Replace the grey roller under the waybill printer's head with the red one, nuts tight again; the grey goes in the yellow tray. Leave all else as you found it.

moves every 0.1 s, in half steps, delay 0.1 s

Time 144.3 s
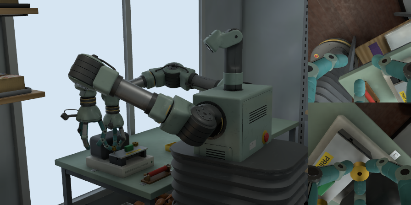C512 R456638673500600500414500552022t500481645i518508645m484510646e524565691 L440620622500600500425500567042t500529647i525486647m475486647e454542554

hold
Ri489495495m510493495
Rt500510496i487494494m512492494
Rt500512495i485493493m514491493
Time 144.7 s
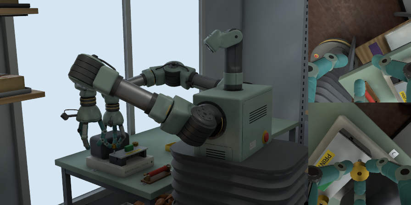C512 R456637673500600500414500552022t500481646i517509645m484509646e524564691 L440620622500600500425500567042t500529647i525486647m475486647e454542554

Rt500512494i485492492m515491492
R508486503500506500500
R516470506500514500500
R536462518500538500500
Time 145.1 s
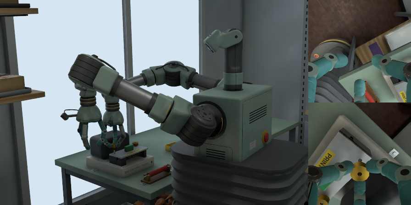C512 R456636673500600500415500553022t500481645i517509645m484510646e524564691 L440620622500600500425500567042t500529647i525486647m475486647e454542554

R565464533500568500500
R593474558500600500500e576482580
R610484581500624500500
R621492598500638500500
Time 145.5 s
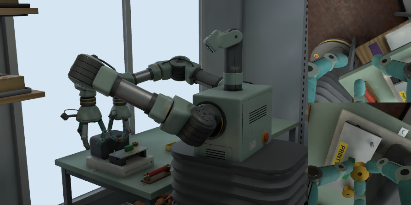C512 R466631679500600500440500580022t500481645i517509645m484510646e531559698 L440620621500600500425500567042t500529647i525486647m475486647e453542554

R626496609500646500500
R628498611500648500500
R628500611498650500500
R622506607498650500500
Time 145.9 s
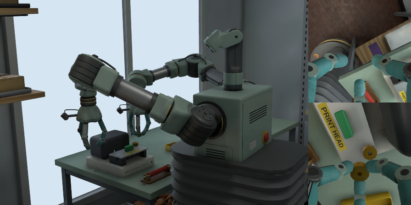C512 R485631696500600500514500599022t500481645i517509645m484510646e549558714 L440620622500600500425500567042t500529647i525486647m475486647e454542554

R613516600500652500500
R592542582500652498500
R570570561500652498500
R544596539500648498500t500511495i485492492m515490491
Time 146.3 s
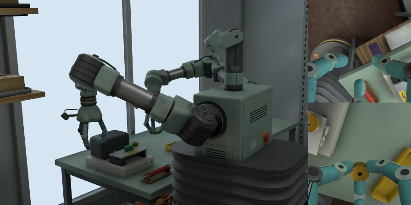C512 R502636713500600500587501549022t500481645i517509645m484510646e571564726 L440619622500600500425500567042t500529647i525486647m475486647e454542554

R524612519500640500500
R509610507500622500500
R504596500500598500500
R502574498500570500500
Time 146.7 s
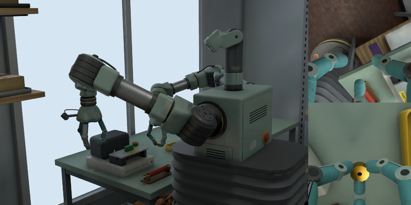C512 R505654716500600499598500482022t500481645i517509645m484509646e573576728 L440620622500600500425500567042t500529647i525486647m475486647e453542554

R502554496500542500500
R502542496500522500500t500507497i490495495m510493494
R502536498
R502526498
